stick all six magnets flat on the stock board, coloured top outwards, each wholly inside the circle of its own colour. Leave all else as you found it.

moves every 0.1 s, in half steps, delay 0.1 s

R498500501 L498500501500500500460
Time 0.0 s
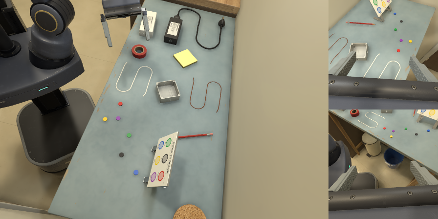C560 R403616309567564538548501412110e312544335 L485620377524563426403511478110e405541426

L498506491501504502460
L492518475504510502460
L488538452507520505460
L482556429511528507460
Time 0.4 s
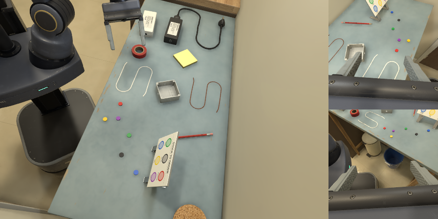C560 R403616309567564538548501412110e312544335 L483625371517566426401510486073e412541427

L479570413513534510460
L475580406513538510471
L477582414512534508500
L482578432511526507500
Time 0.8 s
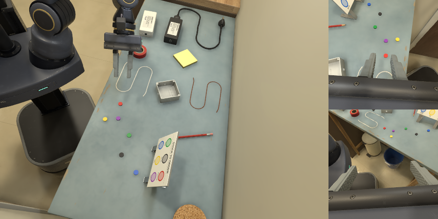C560 R403616309567564538548501412110e312544335 L479642351493573432401503513030e440542424

R498498501 L487564456508518504500
L491550477504510502500
L495528491
L497510497
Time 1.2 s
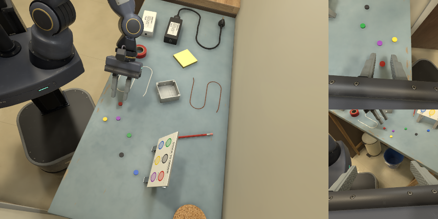C560 R403616309567564538548501412110e312544335 L477653345485575436403500522030e454547418

hold
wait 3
L498498504
L498496504
hold
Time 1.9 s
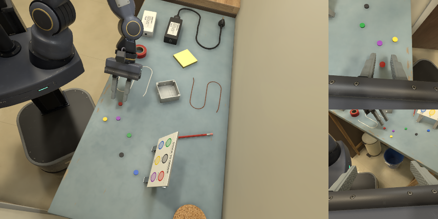C560 R403616308567564538548501412110e312544335 L477654345486576436402500522030e454547418

hold
L498504501500502500500
L498524501
L498544501
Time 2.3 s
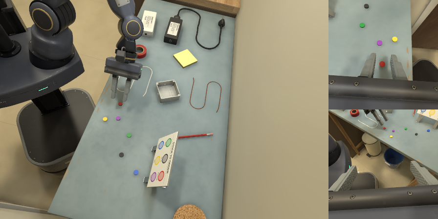C560 R403616309567564538548501412110e312544335 L477655345485576436403500523030e457548417

L497538500
L498524501
L498512501
L498508501
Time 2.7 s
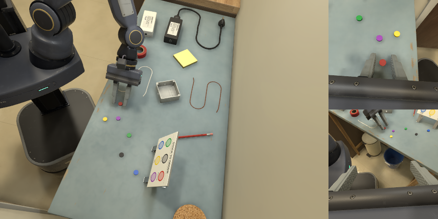C560 R403616309567564538548501412110e312544335 L477662344485576436403500523030e463551416

L498504501
hold
hold
L498502501500500500470
hold
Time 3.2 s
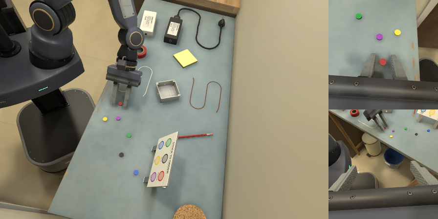C560 R403616309567564538548501412110e312544335 L477663344485575436403500523030e463551416

L498500501
hold
hold
hold
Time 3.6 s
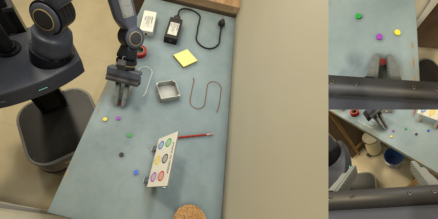C560 R403616309567564538548501412110e312544335 L477663345485575436403500523014e463551416

hold
hold
L499480498502502499507
L499458493502506496500
L504440471507518486500
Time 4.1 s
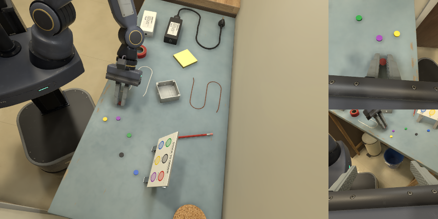C560 R403616308567564538548501412110e312544335 L477658344485576437403501525014e459549416

L507436447515532477500
L510442428521544469500
L513448416523552462500
L514458412525556458500
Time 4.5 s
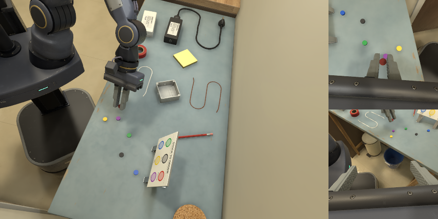C560 R403616308567564538548501412110e312544335 L479646328485587454418516555014e457547410

L516466413525556458500
L517470415526558457500
L517474418526558457500
L519472414526560457500
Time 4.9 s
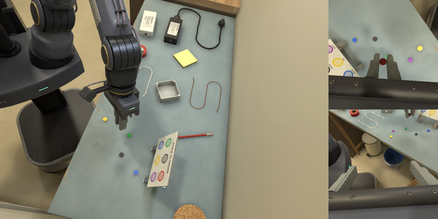C560 R403616309567564538548501412110e312544335 L483639309500597476457521588014e460551392

L523474415525558458500e502532407
L528478416523556459500e499538406
L535482418522554461500
L539490428518544466500
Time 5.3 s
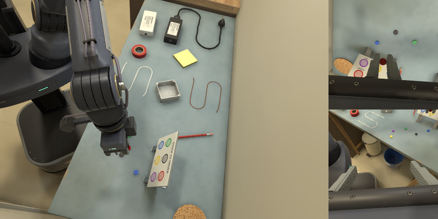C560 R403616308567564538548501412110e312544335 L490634290523597490504509599014e460559371

L542498441515534474500
L540506461510522484500
L533510480504510492500
L519506494
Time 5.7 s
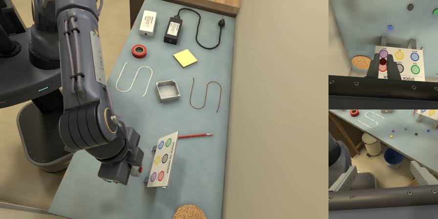C560 R403616308567564538548501412110e312544335 L498635280534594493522499598014e459567360

L506502500499502498500
hold
hold
L520506502
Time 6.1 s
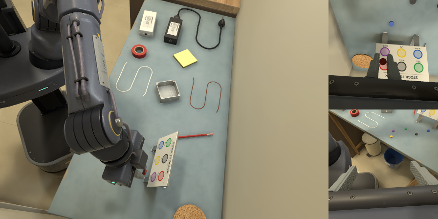C560 R403616309567564538548501412110e312544335 L499636280535593492523499597014e459567360

L543514501
L544516499
L533514498
L520508499
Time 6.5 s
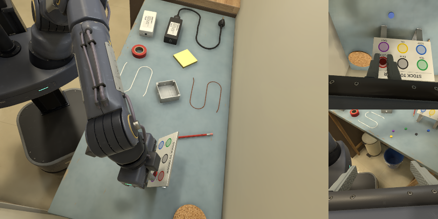C560 R403616308567564538548501412110e312544335 L507639279535593492523499597014e463571358

L514506498
L510504499
L507502499
L503500500500500500507
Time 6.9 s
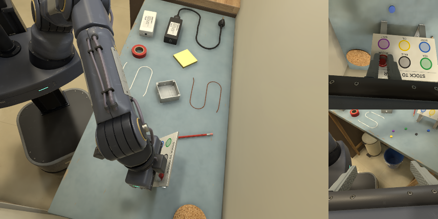C560 R403616309567564538548501412110e312544335 L510640279535593492523499597014e464573357

L503500500500500500507
hold
L503500500499500498500
hold
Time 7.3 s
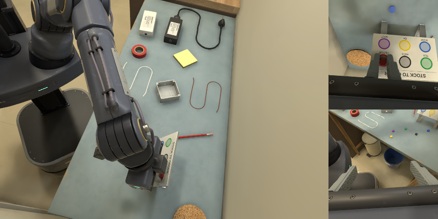C560 R403616309567564538548501412110e312544335 L510640279535594492523499597014e464573356

hold
hold
L503500503500500500516
hold
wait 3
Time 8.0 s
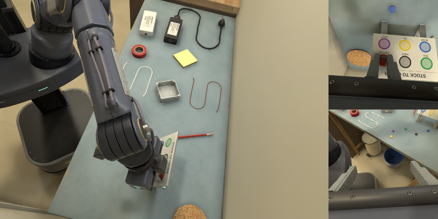C560 R403616308567564538548501412110e312544335 L510640279534594492523500597027e464573357

hold
hold
L503502503
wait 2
L484492509498498501500
L463484513495490504500
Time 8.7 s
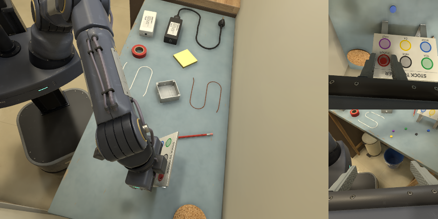C560 R403616308567564538548501412110e312544335 L510640279534594492522500597030e463572357

L448480513480466514500
L448488513468440527500
L459500511460426536500
L470510507451416541500e517476551
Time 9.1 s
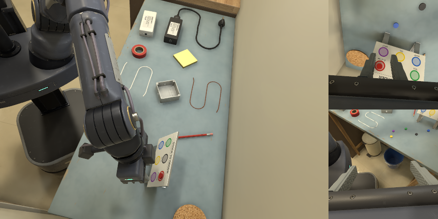C560 R403616309567564538548501412110e312544335 L499637281525596485490518598030e462565365

L481514506450410543500e517478554
L488512505451410544500
L494512505451410544500
L495514507450410543500
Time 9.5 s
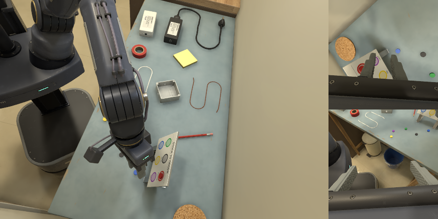C560 R403616309567564538548501412110e312544335 L496641282512591461425534557030e464560376

L495522507451410541500
L496532508453416540500
L498540510459428535500e477490485
L499544508468444527500e480500470
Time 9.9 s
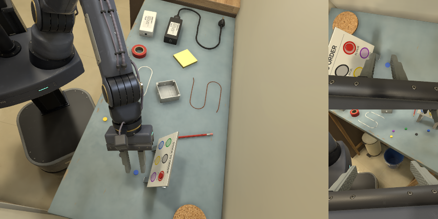C560 R403616309567564538548501412110e312544335 L495647283519577440402514488030e460556378

L500544506479464515500
L501540504490480506500
L501522504
hold
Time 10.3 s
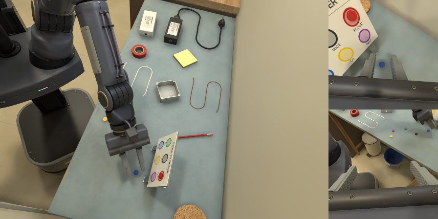C560 R403616308567564538548501412110e312544335 L495656284526571435407500463030e460558373

L498498501
hold
hold
hold
L498514501
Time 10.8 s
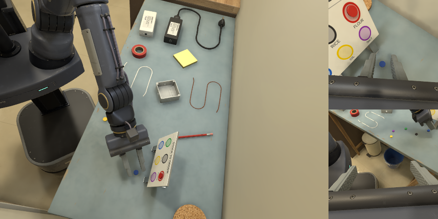C560 R403616309567564538548501412110e312544335 L495656284526571435407500463030e460558373

L500526500
L500526500
L498518501
L498512501
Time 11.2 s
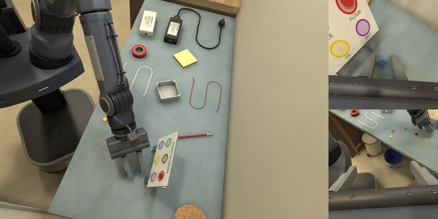C560 R403616308567564538548501412110e312544335 L495662284526571435407501463030e463561371

L498506501
L500502503
hold
hold
